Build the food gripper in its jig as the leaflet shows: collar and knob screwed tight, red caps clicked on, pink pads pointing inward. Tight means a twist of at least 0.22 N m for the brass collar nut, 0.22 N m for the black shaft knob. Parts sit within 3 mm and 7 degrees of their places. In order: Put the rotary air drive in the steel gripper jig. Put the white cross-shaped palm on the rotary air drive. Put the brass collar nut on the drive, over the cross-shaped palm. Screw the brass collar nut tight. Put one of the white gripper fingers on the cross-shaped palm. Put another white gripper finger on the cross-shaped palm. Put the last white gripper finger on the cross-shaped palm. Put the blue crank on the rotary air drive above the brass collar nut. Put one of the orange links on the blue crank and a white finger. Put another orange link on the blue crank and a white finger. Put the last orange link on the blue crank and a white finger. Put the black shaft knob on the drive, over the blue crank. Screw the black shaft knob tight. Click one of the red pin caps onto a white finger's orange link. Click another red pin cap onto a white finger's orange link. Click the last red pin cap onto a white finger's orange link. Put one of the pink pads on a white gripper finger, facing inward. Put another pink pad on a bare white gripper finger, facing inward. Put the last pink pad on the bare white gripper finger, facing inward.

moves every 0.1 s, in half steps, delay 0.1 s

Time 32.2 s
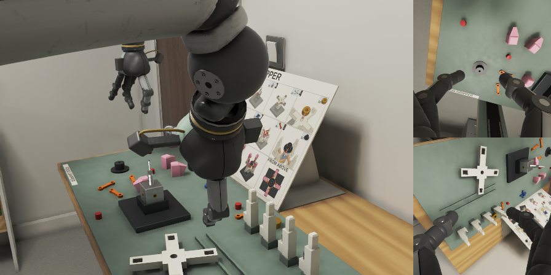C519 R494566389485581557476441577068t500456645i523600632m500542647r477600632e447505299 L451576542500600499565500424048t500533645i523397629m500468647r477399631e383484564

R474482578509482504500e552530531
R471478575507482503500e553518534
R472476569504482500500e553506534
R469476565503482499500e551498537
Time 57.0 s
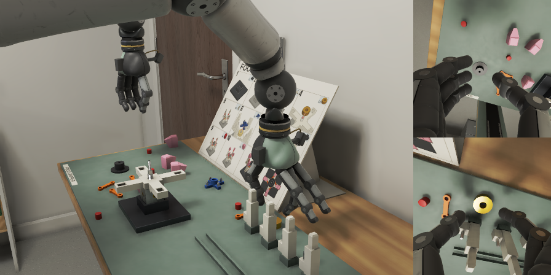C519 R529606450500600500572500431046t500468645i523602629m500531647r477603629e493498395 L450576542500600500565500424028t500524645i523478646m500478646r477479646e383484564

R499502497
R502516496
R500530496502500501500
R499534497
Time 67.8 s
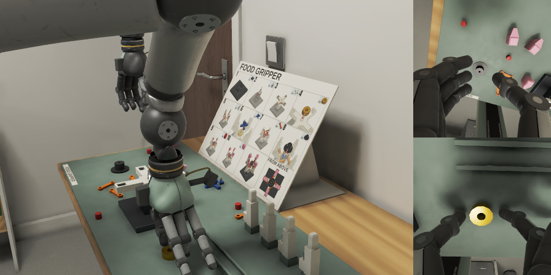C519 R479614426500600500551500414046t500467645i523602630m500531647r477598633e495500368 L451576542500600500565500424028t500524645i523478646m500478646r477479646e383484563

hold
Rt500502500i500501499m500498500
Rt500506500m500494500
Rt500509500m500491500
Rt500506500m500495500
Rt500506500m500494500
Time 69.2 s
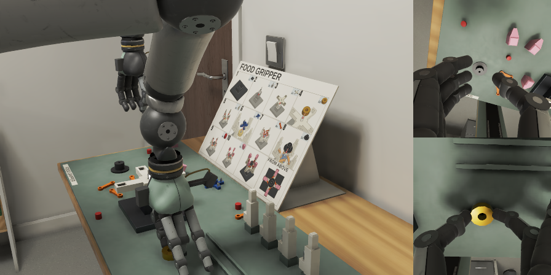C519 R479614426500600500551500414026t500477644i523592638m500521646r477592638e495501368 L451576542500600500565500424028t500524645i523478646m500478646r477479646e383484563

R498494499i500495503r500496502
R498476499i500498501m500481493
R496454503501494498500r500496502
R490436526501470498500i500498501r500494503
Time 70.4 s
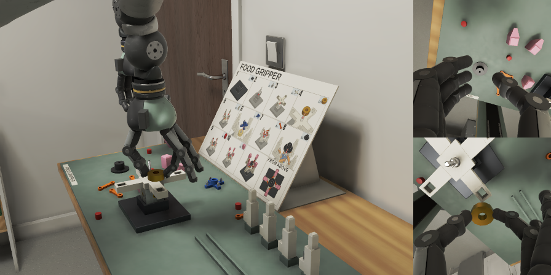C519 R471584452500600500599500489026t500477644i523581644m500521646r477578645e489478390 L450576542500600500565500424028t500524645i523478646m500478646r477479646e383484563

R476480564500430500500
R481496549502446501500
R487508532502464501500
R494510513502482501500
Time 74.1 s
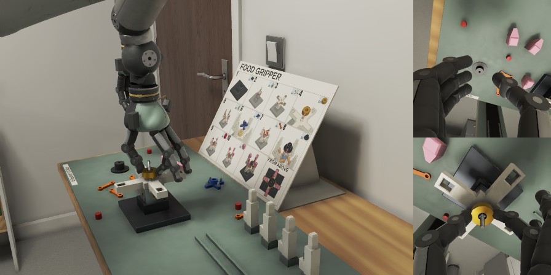C519 R466592469499600498587500451026t500477645i523578645m500521646r477577645e487488408 L451576542500600500565500424028t500524645i523478646m500478646r477479646e383484563

R498498499500612500500e502502496
R499498497500612500500e503500495
R499498497500612500500
R499498497502610501500e505508489
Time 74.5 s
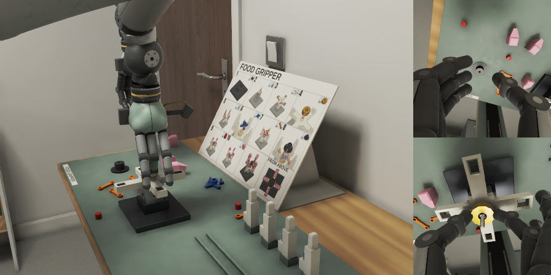C519 R466592469497600499520499402026t500478645i523578645m500521646r477577645e489490406 L451576542500600500565500424028t500524645i523478646m500478646r477479646e383484563

R499498497502612501500e501498494
R499498497500612500500t500514495m500478491
R497498496500612500500e502504496
R499498497500614500500e502500496
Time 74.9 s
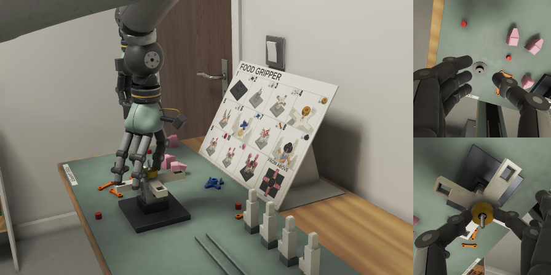C519 R466592469497600501440499420026t500478645i523578645m500521646r477577645e490492404 L451576542500600500565500424028t500524645i523478646m500478646r477479646e383484563

R499498497500612500500
R499500497500612500500e501500498
R497500496502612501500e496492503
R497498496500612500500e498498504
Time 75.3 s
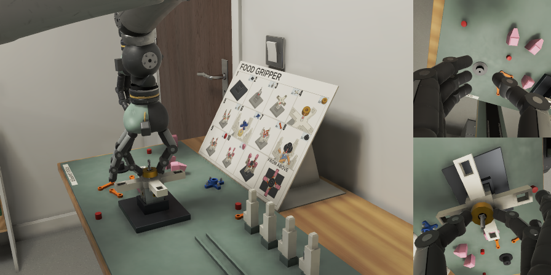C519 R466592469499600503400499493026t500478644i523578645m500521646r477577645e490492403 L450576542500600500565500424028t500524645i523478646m500478646r477479646e383484564

R499498497500612500500e497496507
R498498499500614500500
R498498499502612501500e497494507
R497500496502614501500e497494507
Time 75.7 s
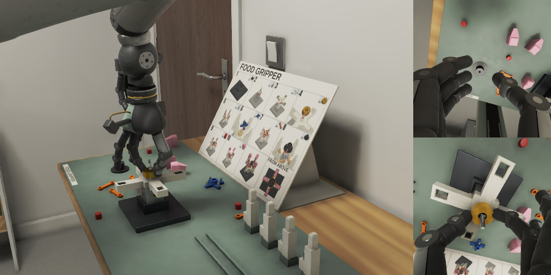C519 R466592469502600502429499570026t500478644i523578645m500521646r477577645e490492404 L450576542500600500565500424028t500524645i523478646m500478646r477479646e383484563

R497500496500612500500e495492511
R498498499501610503500e496498509
R500498500502610501500
R499498497500608500500e503516504
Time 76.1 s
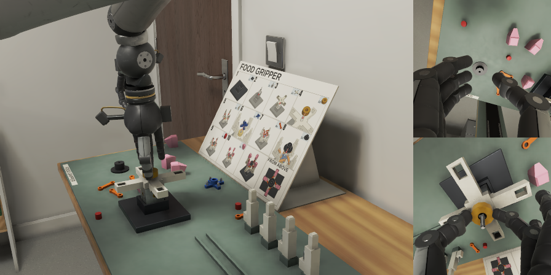C519 R466592469502600501507499600026t500478644i523578645m500521646r477577645e489490406 L450576542500600500565500424028t500524645i523478646m500478646r477479646e383484564

R498498499500590500500e493490510
R498498499500564500500
R498498499502534501500
R499498497
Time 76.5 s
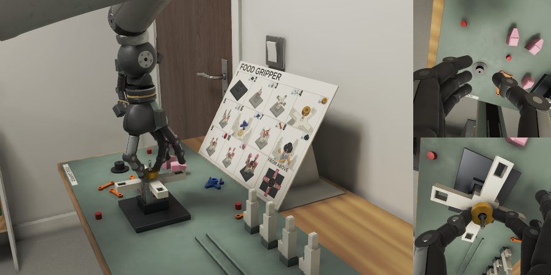C519 R466592469502600499567499574026t500477644i523578645m500521646r477577645e488491408 L450576542500600500565500424028t500524645i523478646m500478646r477479646e383484563

hold
R499498497
R499498497500500500500t500511497m500482494
R499498497501504503500t500504499m500494498
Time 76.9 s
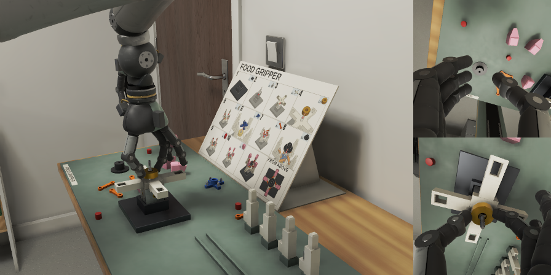C519 R466592469502600499571499571026t500477644i523578645m500521646r477577645e488491407 L451576542500600500565500424028t500524645i523478646m500478646r477479646e383484563

R499498497503506504500t500499500m500501500
R499496497503500504500
R499496497502492501500t500499500m500501500
R501496498500472500500e496486505
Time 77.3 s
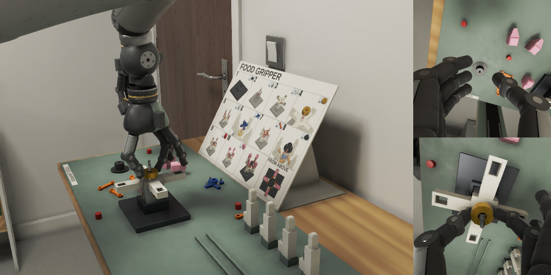C519 R466592469500600501572500569029t500476645i523578645m500523646r477577645e489492405 L451576542500600500565500424028t500524645i523478646m500478646r477479646e383484563

R499496497500448500500t500497500i500502499m500503500r500502499
R499494497501420498500t500494500i500509496m500505500r500509495
R500496496501398498500t500493499i500513493m500505500r500515491e490476506
R500496496500388500500t500496500i500517490m500504500r500517490
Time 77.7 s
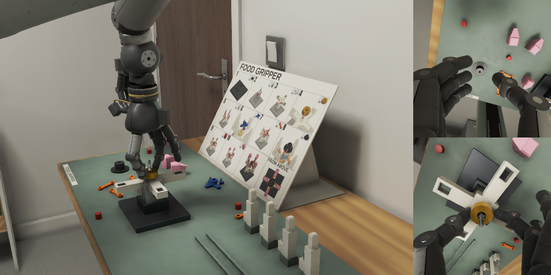C519 R466591469500600501541499591034t500473645i523580644m500525646r477579644e488488406 L450576542500600500565500424028t500524645i523478646m500478646r477479646e383484564

R499498497500386500500i500516489r500516490
R499498497500384500500i500512491r500512492e486472511
R499498497499384497500i500508494r500507494
R499498497501386498500
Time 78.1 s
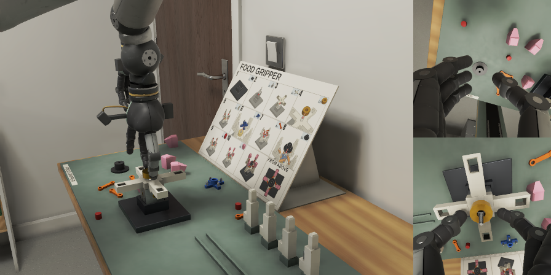C519 R466591469499600500457499590042t500469645i523598633m500529646r477599633e486482407 L451576542500600500565500424028t500524645i523478646m500478646r477479646e383484563

R497500496500388500500r500503497e487476509
R500500496500386500500r500502498
R500498496500384500500e481472513
R499498497500386500500
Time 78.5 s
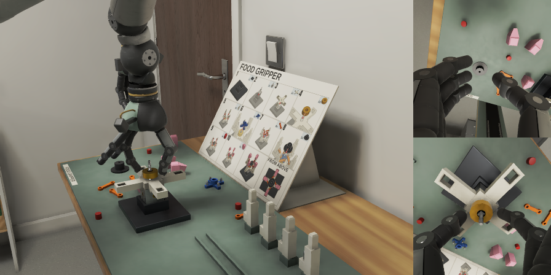C519 R466591469500600500403500526042t500469645i523603629m500529646r477599632e483476409 L451576542500600500565500424028t500524645i523478646m500478646r477479646e383484563

R499498497500386500500
R499498497500388500500r500503498e480474515
R499498497501386498500
R499500497501384498500r500504496
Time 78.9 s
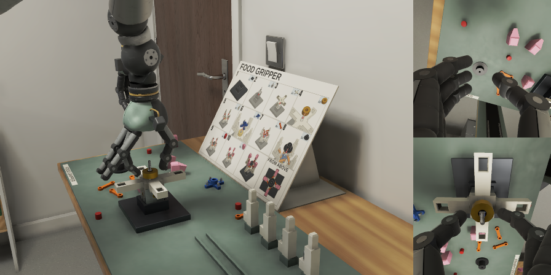C519 R466591469500600500418500443042t500469645i523602629m500529646r477598633e478470412 L451576542500600500565500424028t500524645i523478646m500478646r477479646e383484563

R499500497500386500500r500503497e478478514
R499498497500388500500e488488507
R500498496500384500500
R500498496500386500500e503504499
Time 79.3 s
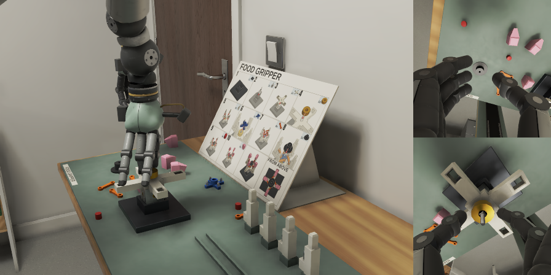C519 R466591469500600500492500400042t500469645i523602629m500529646r477602630e474466415 L450576542500600500565500424028t500524645i523478646m500478646r477479646e383484563

R499498497502386501500
R499500497502386501500e503504499
R499500497500384500500
R496500498500384500500e503506504
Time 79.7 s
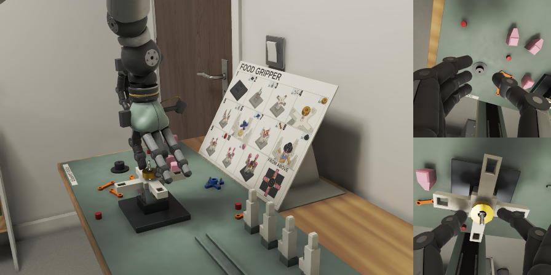C519 R466591469500600501571501429042t500469645i523602629m500529646r477602629e473465415 L451576542500600500565500424028t500524645i523478646m500478646r477479646e383484563

R499502497501390498500t500502500m500499500
R502504496500410500500t500505500m500495500e509512500
R501504498500436500500
R499502497500462500500t500505500
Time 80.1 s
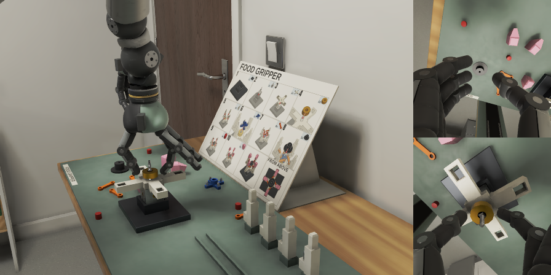C519 R466592469500600500600500502040t500470645i523602629m500528646r477602629e474466415 L450576542500600500565500424028t500524645i523478646m500478646r477479646e383484563

R499498497500484500500t500505500m500495500
R499498497500498500500t500505500
R499498497500510500500t500508498i500499501m500488497r500499501
R499498497500530500500t500517494i500496503m500476490r500495504
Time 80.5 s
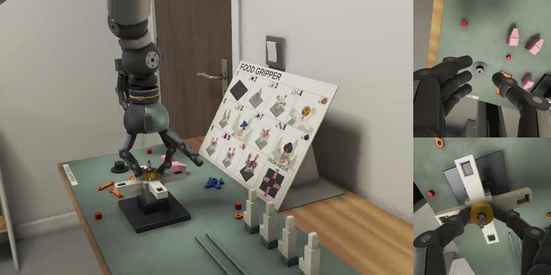C519 R466592469500600500598500519030t500475645i523602629m500522646r477602629e473466416 L450576542500600500565500424028t500524645i523478646m500478646r477479646e383484563

R499500497502552501500t500521491i500493506m500469485r500494505
R499500497501578498500t500519492i500493505m500473487r500494505
R497498496500602500500t500519493i500494505m500473489r500494505
R497498496500614500500t500518494i500494505m500474490r500493505
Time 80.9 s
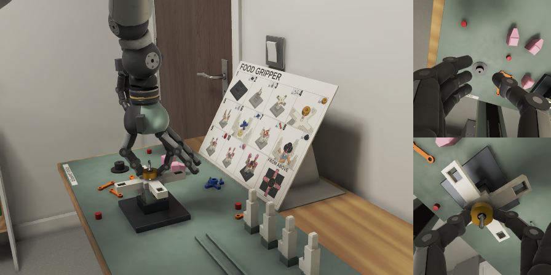C519 R466593469500600500598500481025t500477644i523597634m500520646r477597634e476468414 L451576542500600500565500424028t500524645i523478646m500478646r477479646e383484563

R497498496500612500500t500517494i500493504r500493505
R497498496500612500500i500494504m500474489r500493504
R497498496500612500500t500516494i500495503m500475490r500493504e518528491
R497498496500612500500t500515495i500493504m500477491r500493504
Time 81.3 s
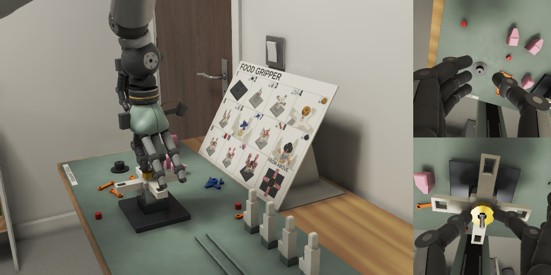C519 R466593469500600500549500413025t500478644i523589640m500521646r477590639e481475411 L451576542500600500565500424028t500524645i523478646m500478646r477479646e383484563

R496498498500612500500t500514495i500495503m500478491r500493504
R498498499500612500500i500496502m500478492r500493504e514528493
R498498499502616501500i500497501m500479492
R498498499502614501500e513528491
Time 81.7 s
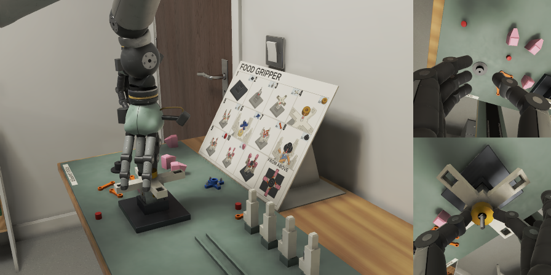C519 R466593469500600500466500406026t500478644i523584643m500521646r477582643e485481409 L451576542500600500565500424028t500524645i523478646m500478646r477479646e383484563

R496498498500614500500t500513496i500497501
R498498499500614500500i500496502e504516502
R498498499500614500500
R498498499500612500500e504518500
